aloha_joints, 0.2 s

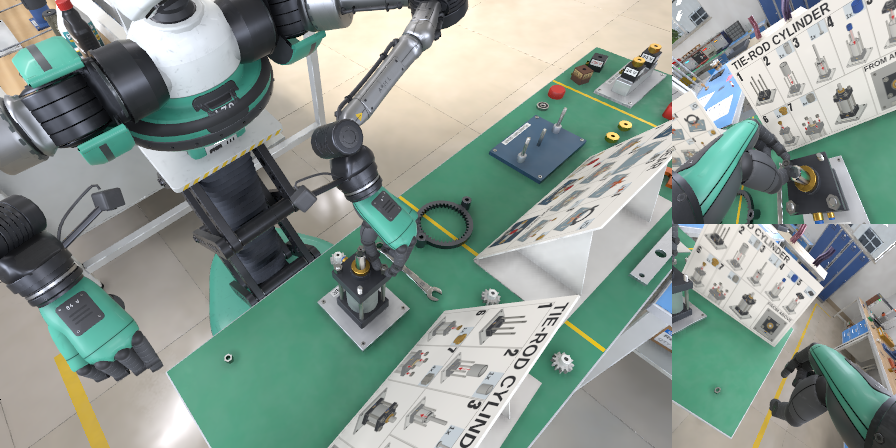R joints 123 97 -102 134 77 -71 34, 416 -320 214, -2 0 -100, 100 8 -2, 21, tips 15 21 124, 15 72 125, 6 43 74, -10 40 66, -21 39 59. L joints 113 31 -106 112 59 -75 104, 516 26 154, 4 -13 -99, -97 -25 -1, 1, tips 15 -35 124, 16 -58 125, 6 -45 63, -10 -42 56, -22 -42 51. Torso joints 234. Base. Camera 756 -223 733, -50 34 -80, 65 76 -8
[1.964, 0.549, -1.855, 1.955, 1.034, -1.310, 1.822, 0.01, 0.015, -0.035, 0.124, 0.016, -0.058, 0.125, 0.006, -0.045, 0.063, -0.010, -0.042, 0.056, -0.022, -0.042, 0.051, 2.143, 1.701, -1.776, 2.335, 1.349, -1.242, 0.595, 0.22, 0.015, 0.021, 0.124, 0.015, 0.072, 0.125, 0.006, 0.043, 0.074, -0.010, 0.040, 0.066, -0.021, 0.039, 0.059, 0.234, 0.000, 0.000, 0.000]

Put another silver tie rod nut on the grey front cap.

[1.953, 0.648, -1.853, 1.971, 1.056, -1.094, 1.494, 0.00, 0.016, -0.050, 0.120, 0.018, -0.043, 0.120, 0.006, -0.045, 0.063, -0.011, -0.042, 0.056, -0.022, -0.042, 0.051, 2.143, 1.700, -1.777, 2.335, 1.348, -1.241, 0.595, 0.22, 0.015, 0.021, 0.124, 0.015, 0.072, 0.125, 0.006, 0.043, 0.074, -0.010, 0.040, 0.066, -0.021, 0.039, 0.059, 0.234, 0.000, 0.000, 0.000]
